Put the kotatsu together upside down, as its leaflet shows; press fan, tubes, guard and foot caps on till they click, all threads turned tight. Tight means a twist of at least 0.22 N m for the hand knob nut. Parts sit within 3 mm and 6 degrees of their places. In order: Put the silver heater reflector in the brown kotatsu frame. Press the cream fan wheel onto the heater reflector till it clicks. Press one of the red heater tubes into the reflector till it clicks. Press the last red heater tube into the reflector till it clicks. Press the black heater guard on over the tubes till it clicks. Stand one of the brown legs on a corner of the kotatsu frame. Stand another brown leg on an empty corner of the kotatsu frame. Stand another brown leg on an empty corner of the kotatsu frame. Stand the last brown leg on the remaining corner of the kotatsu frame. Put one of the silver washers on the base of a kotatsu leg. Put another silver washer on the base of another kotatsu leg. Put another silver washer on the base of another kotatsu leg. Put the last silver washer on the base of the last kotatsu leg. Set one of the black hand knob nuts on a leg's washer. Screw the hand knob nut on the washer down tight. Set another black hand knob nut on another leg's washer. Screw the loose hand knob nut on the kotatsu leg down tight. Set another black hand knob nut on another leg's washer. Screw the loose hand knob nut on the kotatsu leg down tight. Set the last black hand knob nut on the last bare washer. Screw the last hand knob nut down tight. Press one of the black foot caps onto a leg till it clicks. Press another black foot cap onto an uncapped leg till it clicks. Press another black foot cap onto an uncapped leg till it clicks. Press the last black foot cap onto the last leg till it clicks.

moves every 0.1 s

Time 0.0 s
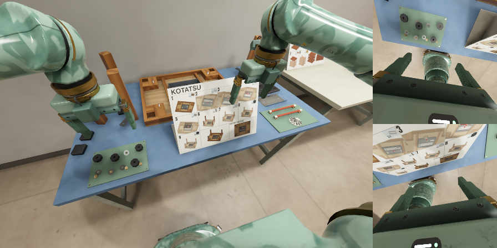C551 R555573330501600500597499525110e615535293 L449575298500600499597500525110e388526259 E485550

R500499499 L500499499
R500497499 L500497499e500494498
R500490499e500487497 L500491499e502479495
R500482498501500500500e500477494 L501482499501500500500e504467491
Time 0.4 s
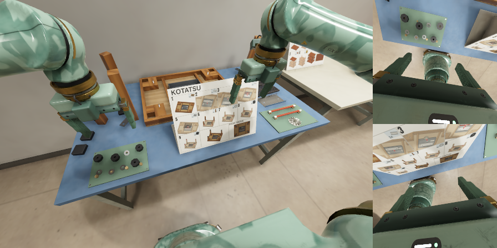C551 R555572331501600500597499525110e615535293 L449574299500600499597500525110e389524259 E485550

R501475498e500470493 L501475498e506460489
R501471498e498468494 L501470498e506459490
R500473499e498470495 L500473499e506464491
R500477500e498474495 L499477500e505470492
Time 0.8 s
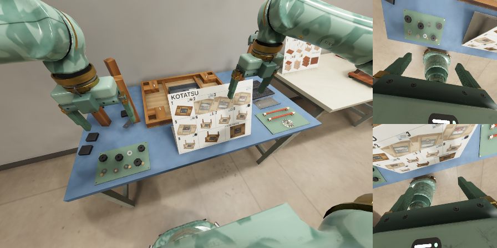C551 R554571335501600501597499525110e613532295 L448573303500600500597500525110e390518260 E485550

R500478500e498475495 L500478500e505472493
R500477500e498473495 L500477500e506472494
R500476499e498472495 L500477499e506471494
R500477500e498473495 L500477500e506471494
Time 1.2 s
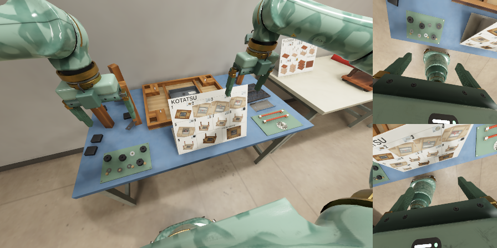C551 R553571339501600501597499525110e611531297 L447573307500600500597500525110e391516261 E485550

R499478500e498473496 L500478500e506471494
R500483500e498477496 L500483500e505476496
R500490501500500500500e499483497 L500490500500500500500e504483498
L500497500e502492499
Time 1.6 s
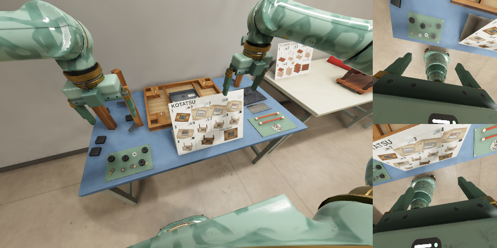C551 R552574343501600501597499525110e609530299 L446576311500600500597500525110e392514262 E485550

hold
hold
L500498500500500500500
hold
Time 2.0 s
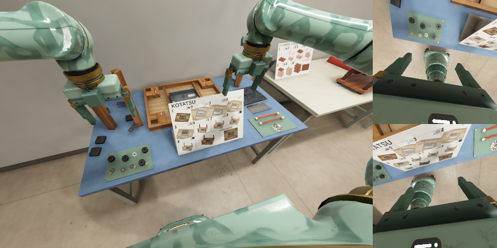C551 R552574343501600501597499525110e609530299 L446576311500600499597500525110e393514262 E485550

L500493499
L500482499
L500478499
L500486499
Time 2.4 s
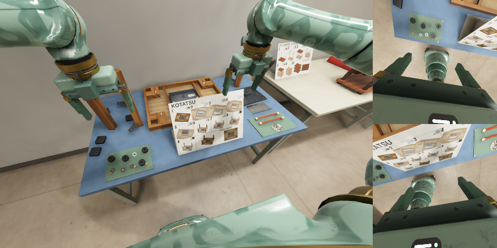C551 R552574343501600501597499525110e609530299 L446570311500600499597500525110e393511261 E485550

hold
hold
hold
B501499499
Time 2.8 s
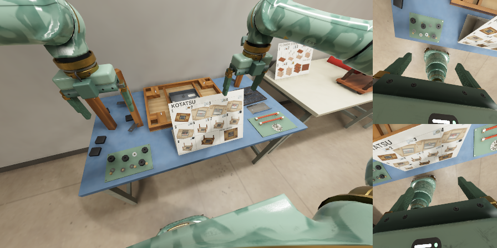C551 R552574343501600501597499525110e609530299 L446570311500600499597500525110e393510261 E485550

B502498497
B504497495
B506495493
B508494491
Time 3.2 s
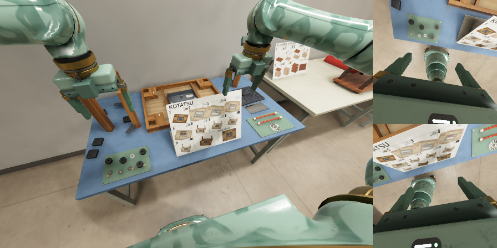C551 R552574343501600501597499525110e609530299 L446570311500600499597500525110e394510261 E485550

B509492489
B511491487
B513489485
B514488483
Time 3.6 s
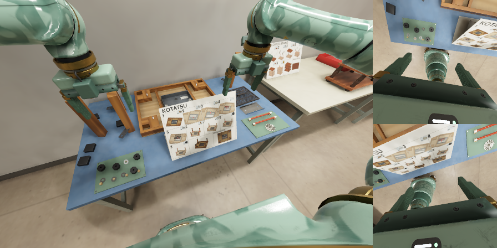C551 R552574343501600501597499525110e608530299 L446570311500600499597500525110e393510260 E485550

B515487481
B517485479
B519484478
B520483477
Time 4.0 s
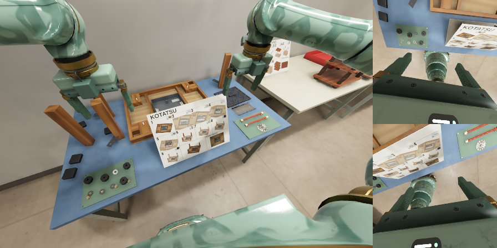C551 R552574343501600501597499525110e608529299 L446570311500600499597500525110e392510259 E485550

B522482475
B522481473
B523480472
B525478470
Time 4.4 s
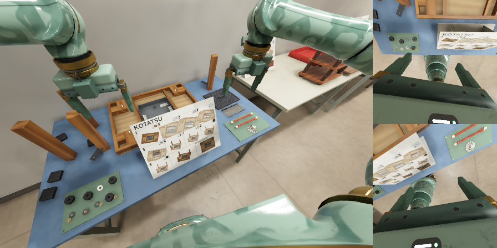C551 R552574343501600501597499525110e608530299 L446569311500600499597500525110e392510259 E485550

B525478470
B526477468
B527477468
B527476467
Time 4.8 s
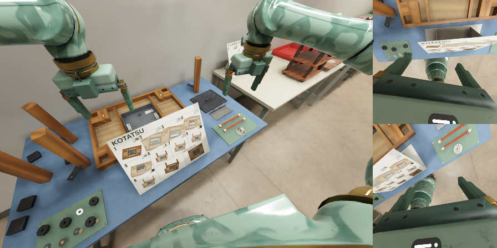C551 R552574343501600501597499525110e607530299 L446570311500600499597500525110e392510258 E485550

B527476467
B528476466
B528476466
B528475466
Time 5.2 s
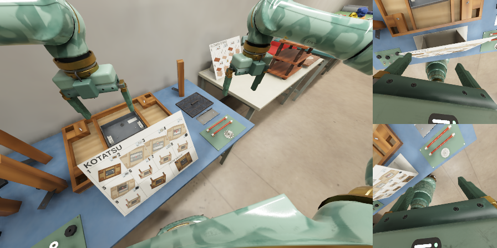C551 R552574343501600501597499525110e607529298 L446570311500600499597500525110e392510258 E485550

B529475466
B529475466
B528475466
B527476467
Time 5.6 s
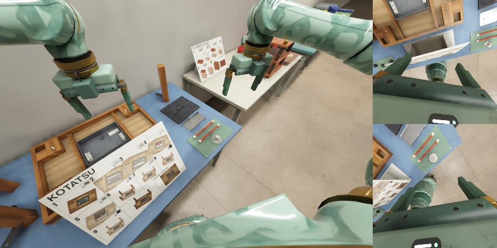C551 R552574343501600501597499525110e607529298 L446570311500600499597500525110e392510258 E485550

B527477467
B527477468
B526478469
B525478470
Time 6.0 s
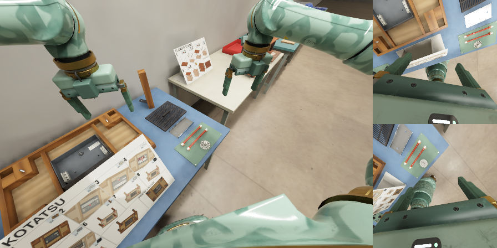C551 R552574343501600501597499525110e607529298 L446570311500600499597500525110e392510258 E485550

B524478470
L501499499 B523479472
B523481473
B522482474
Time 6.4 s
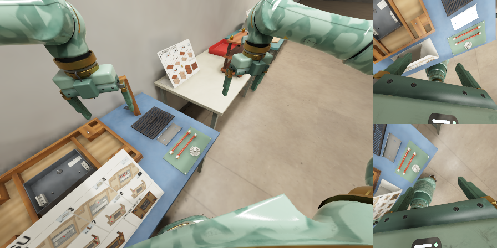C551 R552574343501600501597499525110e608530299 L446569311500600499597500525110e392510259 E485550

B520483476
B518484478
B517485479
B516486481
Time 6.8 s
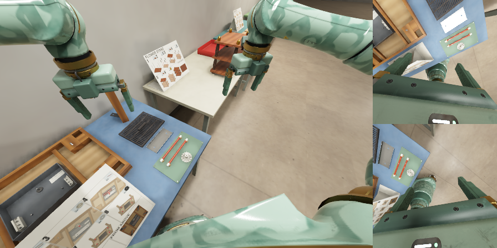C551 R552574343501600501597499525110e608530299 L446569311500600499597500525110e393510259 E485550

B515488483
B513489485
B511491487
B509492489
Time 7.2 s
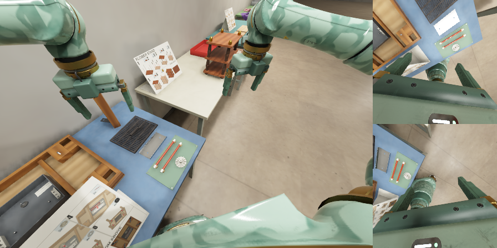C551 R552574343501600501597499525110e608530299 L446569311500600499597500525110e393510260 E485550

B508493490
B506495493
B504497495
B502498497
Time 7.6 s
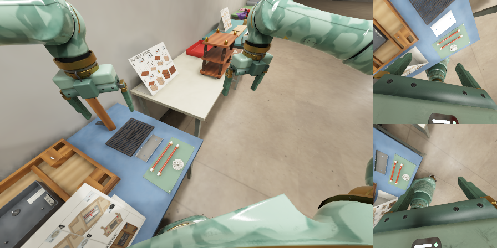C551 R552574343501600501597499525110e609529299 L446570311500600499597500525110e393510261 E485550

hold
hold
hold
hold
L501509503500503500500
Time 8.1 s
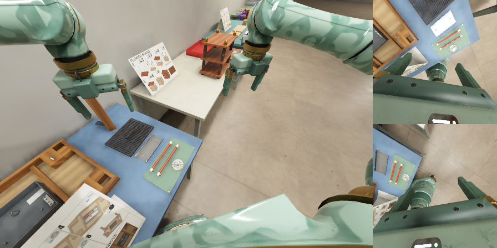C551 R552574343501600501597499525110e609530299 L446569311500600499597500525110e394510261 E485550

L502520508500506500496
L502539514500510500500
L502553519500514500493
L502563521501517500500
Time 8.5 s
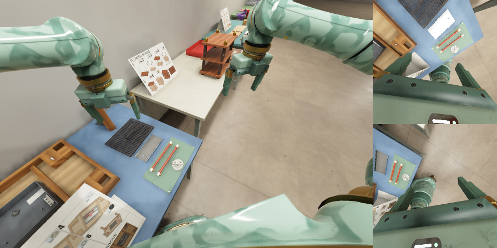C551 R552574343501600501597499525110e609530299 L446581315500600499599500515110e395520267 E485550

L502565522501518500489
L502567522501518500500
L502567522501518500497
L502567522502518500500
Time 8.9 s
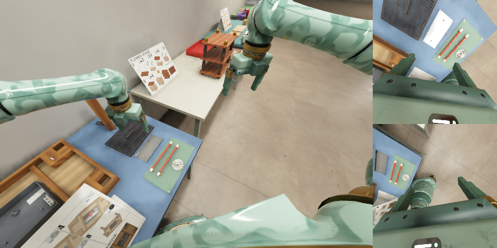C551 R552574343501600501597499525110e609529299 L447612325500600498599500486096e400540274 E485550

L502568522502518500497
L502567522502518500500
L502563521501517500500
L501555516501512500500
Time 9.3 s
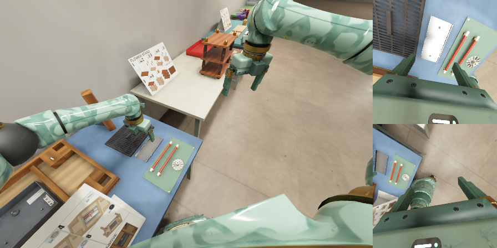C551 R552574343501600501597499525110e609529299 L448639334500600499592499462093e411560278 E485550

L500548509502508500500
L499538505
L500528502
L500515501
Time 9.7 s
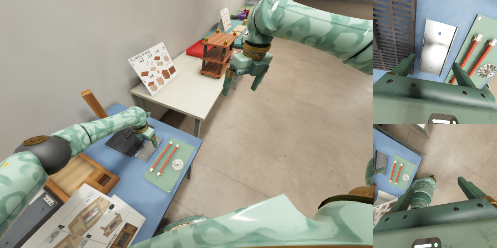C551 R552574343501600501597499525110e609529299 L448656337500600499589500455093e420571277 E485550

hold
hold
hold
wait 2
L501499500
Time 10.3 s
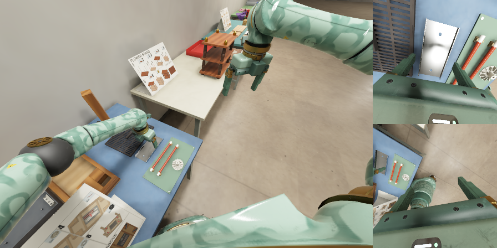C551 R552574343501600501597499525110e609530299 L448657337500600500590500455093e420572277 E485550

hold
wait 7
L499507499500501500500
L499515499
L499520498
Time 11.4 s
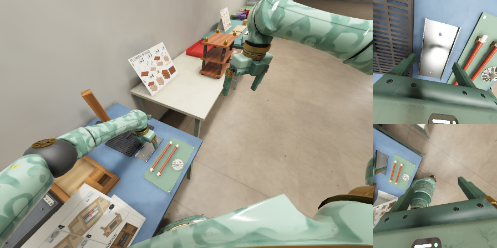C551 R552574343501600501597499525110e609529299 L448659337500600500589500455093e422574277 E485550

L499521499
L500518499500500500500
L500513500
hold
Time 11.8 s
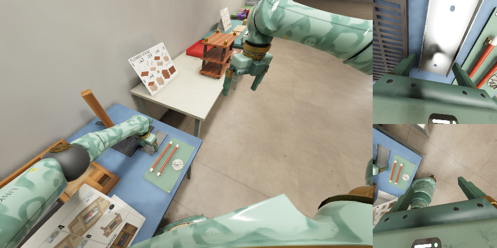C551 R552574343501600501597499525110e609529299 L448668336500600500589500455093e428578276 E485550

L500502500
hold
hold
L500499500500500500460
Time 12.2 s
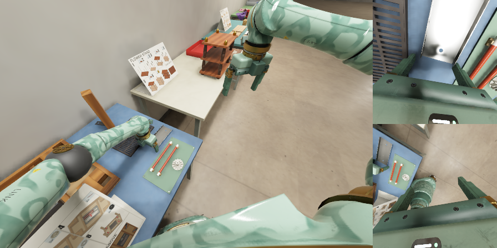C551 R552574343501600501597499525110e609529299 L448668336500600500589500455093e428578276 E485550

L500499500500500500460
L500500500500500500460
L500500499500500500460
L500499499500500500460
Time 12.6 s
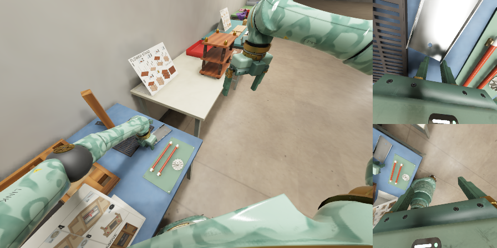C551 R552574343501600501597499525110e609529299 L448668336500600500589499454015e429578276 E485550

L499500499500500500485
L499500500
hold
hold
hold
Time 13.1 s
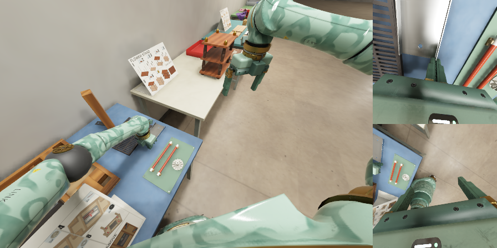C551 R552574343501600501597499525110e609529299 L448668336500600500589500454001e428578276 E485550

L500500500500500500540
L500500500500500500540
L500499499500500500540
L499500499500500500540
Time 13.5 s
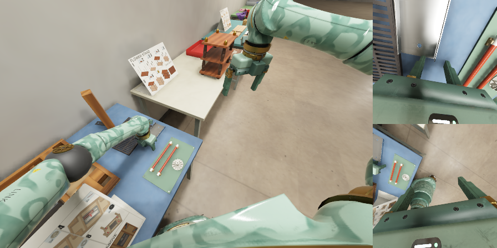C551 R552574343501600501597499525110e609529299 L448668336500600500589500455062e428578276 E485550

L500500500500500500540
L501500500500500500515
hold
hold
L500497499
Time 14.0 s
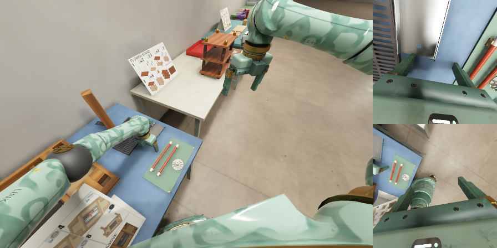C551 R552574343501600501597499525110e609529299 L448668336500600500589500455092e429578276 E485550

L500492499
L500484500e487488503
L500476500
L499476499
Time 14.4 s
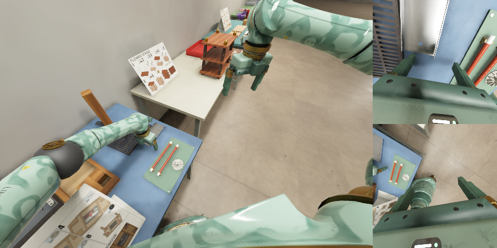C551 R552574343501600501597499525110e609529299 L448663336500600500589500455092e423574277 E485550

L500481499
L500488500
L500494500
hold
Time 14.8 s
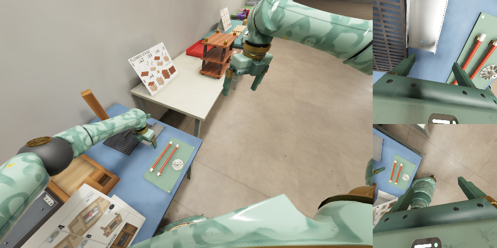C551 R552574343501600501597499525110e609530299 L448657336500600500589500455092e420571277 E485550

hold
hold
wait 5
L500481500
L500464499
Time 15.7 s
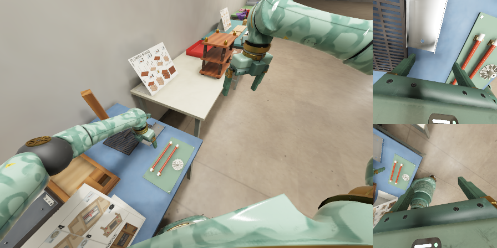C551 R552574343501600501597499525110e609529299 L448655336500600500589500455092e419570277 E485550

L499469499
hold
L500499500
hold
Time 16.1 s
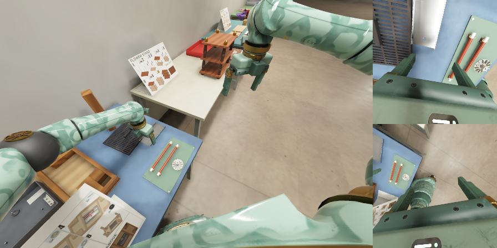C551 R552574343501600501597499525110e609530299 L448647336500600500589500455092e415566278 E485550

B501500499
B503499493
B508496481
B513493469
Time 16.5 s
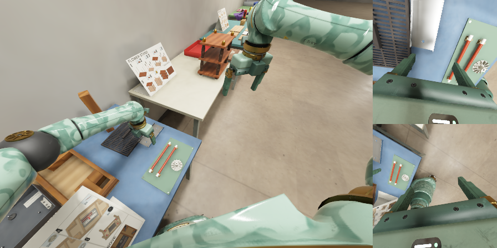C551 R552574343501600501597499525110e610530300 L448647337500600500589500455092e416566278 E485550

B517492461
L501500500 B518492460
B517493463
B512494472
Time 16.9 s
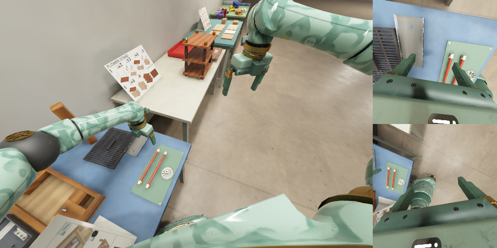C551 R552574343501600501597499525110e609529299 L448647336500600500589500455092e415566277 E485550

B507497484
hold
hold
hold
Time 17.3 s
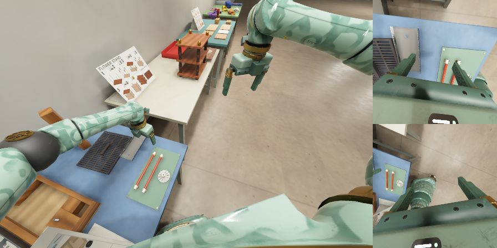C551 R552574343501600501597499525110e609530299 L448647336500600500589500455092e415566278 E485550

hold
L489500502506496497466
L476501503513492495460
L465507502517489493460
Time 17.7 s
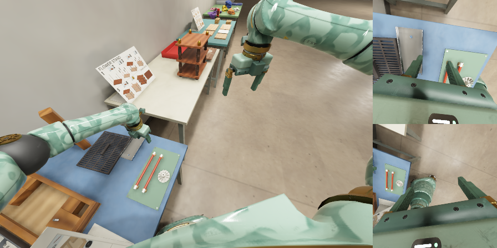C551 R552574343501600501597499525110e609530299 L443648337503600508591500460052e408566274 E485550

L466514500517489493468
L478520500511492496500
L492522500
L499515500501500500500
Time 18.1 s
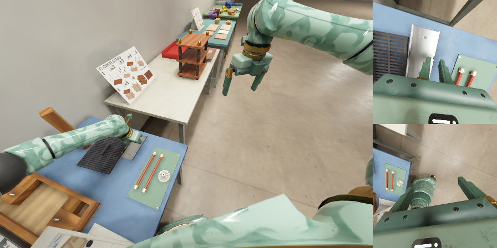C551 R552574343501600501597499525110e609530299 L434654338508597524595500470020e400571267 E485550

hold
hold
hold
hold
hold
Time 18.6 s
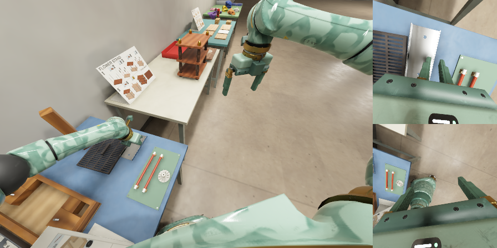C551 R552574343501600501597499525110e609529299 L434657337508597524595500470020e400572266 E485550

hold
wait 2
L500507499
L499515498501499499500
L499521497
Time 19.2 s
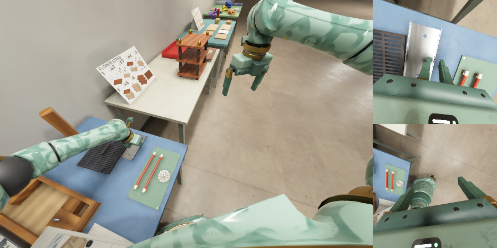C551 R552574343501600501597499525110e609530299 L434661337508596525595500470020e400573266 E485550

L499522498
L500518499
L500512499
L500507499
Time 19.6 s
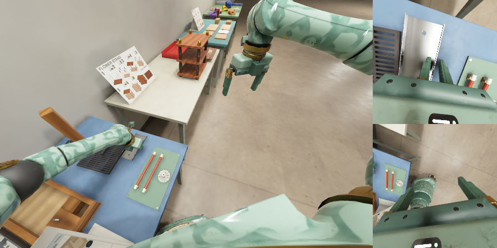C551 R552574343501600501597499525110e609529299 L433668336508596525595500470020e404578265 E485550

hold
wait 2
L500500500500500500480
hold
hold
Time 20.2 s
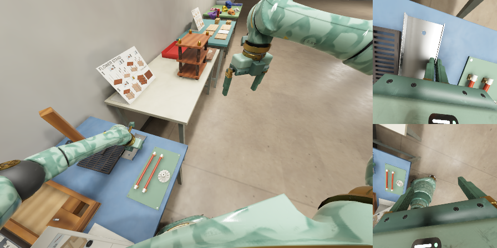C551 R552574343501600501597499525110e609530299 L433668337508596525595500470006e404578266 E485550

hold
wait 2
L500492499
L500482499
L499465500e484478501
